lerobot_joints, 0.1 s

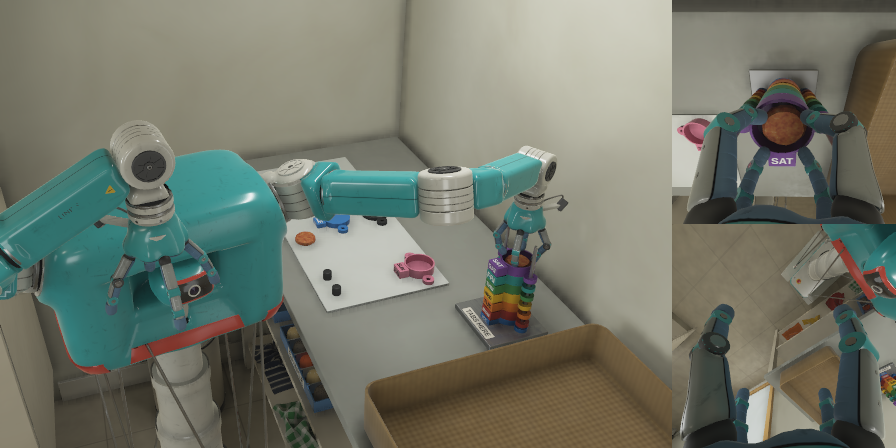R joints 113 40 -52 90 120 -116 -2, 346 -78 1313, 0 0 -100, 0 100 0, 126, tips 0 -73 123, 72 0 123, 0 72 123, -72 0 123. L joints 99 46 113 89 -106 -79 106, 227 707 1050, -1 0 -100, 80 60 0, 51, tips 0 32 123, 33 0 123, 0 -32 123, -32 0 123. Torso joints 491. Base. Camera 1149 -239 1925, -74 40 -54, 47 88 0
{"right_j1.pos": 113.0, "right_j2.pos": 39.8, "right_j3.pos": -52.0, "right_j4.pos": 90.4, "right_j5.pos": 120.2, "right_j6.pos": -115.8, "right_j7.pos": -2.3, "right_grip.pos": 100, "right_thumb_x.pos": 0.0, "right_thumb_y.pos": -72.6, "right_thumb_z.pos": 123.2, "right_index_x.pos": 72.4, "right_index_y.pos": 0.0, "right_index_z.pos": 123.3, "right_middle_x.pos": 0.0, "right_middle_y.pos": 72.4, "right_middle_z.pos": 123.3, "right_ring_x.pos": -72.4, "right_ring_y.pos": 0.0, "right_ring_z.pos": 123.3, "left_j1.pos": 99.4, "left_j2.pos": 45.7, "left_j3.pos": 112.9, "left_j4.pos": 88.8, "left_j5.pos": -106.3, "left_j6.pos": -79.2, "left_j7.pos": 106.0, "left_grip.pos": 41, "left_thumb_x.pos": 0.0, "left_thumb_y.pos": 32.4, "left_thumb_z.pos": 122.9, "left_index_x.pos": 32.7, "left_index_y.pos": 0.0, "left_index_z.pos": 122.9, "left_middle_x.pos": 0.0, "left_middle_y.pos": -32.3, "left_middle_z.pos": 122.9, "left_ring_x.pos": -32.4, "left_ring_y.pos": 0.0, "left_ring_z.pos": 122.9, "t1.pos": 491.2, "forward.pos": 0.0, "left.pos": 0.0, "turn_left.pos": 0.0}

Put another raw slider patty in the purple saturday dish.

{"right_j1.pos": 113.0, "right_j2.pos": 39.8, "right_j3.pos": -52.0, "right_j4.pos": 90.4, "right_j5.pos": 120.2, "right_j6.pos": -115.8, "right_j7.pos": -2.3, "right_grip.pos": 100, "right_thumb_x.pos": 0.0, "right_thumb_y.pos": -72.5, "right_thumb_z.pos": 123.2, "right_index_x.pos": 72.3, "right_index_y.pos": 0.0, "right_index_z.pos": 123.3, "right_middle_x.pos": 0.0, "right_middle_y.pos": 72.3, "right_middle_z.pos": 123.3, "right_ring_x.pos": -72.3, "right_ring_y.pos": 0.0, "right_ring_z.pos": 123.3, "left_j1.pos": 99.3, "left_j2.pos": 46.0, "left_j3.pos": 112.9, "left_j4.pos": 88.6, "left_j5.pos": -106.3, "left_j6.pos": -79.2, "left_j7.pos": 105.8, "left_grip.pos": 34, "left_thumb_x.pos": 0.0, "left_thumb_y.pos": 28.4, "left_thumb_z.pos": 122.9, "left_index_x.pos": 27.7, "left_index_y.pos": 0.0, "left_index_z.pos": 122.9, "left_middle_x.pos": 0.0, "left_middle_y.pos": -27.2, "left_middle_z.pos": 122.9, "left_ring_x.pos": -27.3, "left_ring_y.pos": 0.0, "left_ring_z.pos": 122.9, "t1.pos": 491.2, "forward.pos": 0.0, "left.pos": 0.0, "turn_left.pos": 0.0}
